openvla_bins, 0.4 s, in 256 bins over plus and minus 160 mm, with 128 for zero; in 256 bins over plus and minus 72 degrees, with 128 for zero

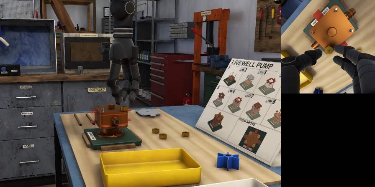R -54 7 1013, 0 99 16, 46 -14 88, 28, tips 0 -26 177, 15 24 178, -15 24 178. Base. Camera 331, 1 -99 -16

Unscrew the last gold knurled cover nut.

127 130 128 128 131 128 46 128 128 128 128 128 128 128 128 128 128 128 128
